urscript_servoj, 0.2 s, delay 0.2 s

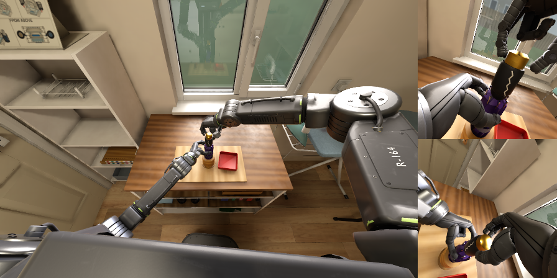R joints 92 19 -115 90 75 -32 27, 536 39 265, -1 -2 -100, 58 82 -2, 36, tips 12 15 105, 20 63 106, 5 63 105, -9 35 51, -19 33 47. L joints 6 18 -33 95 -7 -26 99, 537 46 162, 41 -76 -50, -88 -47 0, 40, tips 13 -11 104, 20 -63 105, 5 -64 105, -8 -36 47, -18 -35 43. Torso joints 879. Base. Head 5 52. Camera 129 7 763, 61 5 -79, 8 -100 0
servoj([1.6143, 0.3336, -1.9988, 1.5716, 1.3148, -0.5663, 0.4663]) # right
rq_move(142) # right
set_thumb([0.012, 0.015, 0.105]) # right
set_index([0.020, 0.063, 0.106]) # right
set_middle([0.005, 0.063, 0.105]) # right
set_ring([-0.009, 0.035, 0.051]) # right
set_little([-0.019, 0.033, 0.047]) # right
servoj([0.1044, 0.3165, -0.5772, 1.6612, -0.1280, -0.4620, 1.7329]) # left
rq_move(127) # left
set_thumb([0.013, -0.011, 0.104]) # left
set_index([0.020, -0.063, 0.105]) # left
set_middle([0.005, -0.064, 0.105]) # left
set_ring([-0.008, -0.036, 0.047]) # left
set_little([-0.018, -0.035, 0.043]) # left
set_torso([0.879])
set_base([0.000, 0.000, 0.0000])
set_head([0.0803, 0.9061])

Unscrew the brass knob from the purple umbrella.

servoj([1.5511, 0.2052, -1.9015, 1.6452, 0.8372, -1.2140, 1.6510]) # right
rq_move(145) # right
set_thumb([0.013, 0.015, 0.105]) # right
set_middle([0.006, 0.063, 0.105]) # right
set_ring([-0.009, 0.034, 0.053]) # right
set_little([-0.018, 0.033, 0.048]) # right
servoj([0.1061, 0.3206, -0.5781, 1.6725, -0.1236, -0.4724, 1.7326]) # left
rq_move(173) # left
set_thumb([0.015, -0.040, 0.097]) # left
set_index([0.019, -0.048, 0.102]) # left
set_middle([0.005, -0.050, 0.101]) # left
set_ring([-0.008, -0.035, 0.048]) # left
set_torso([0.876])
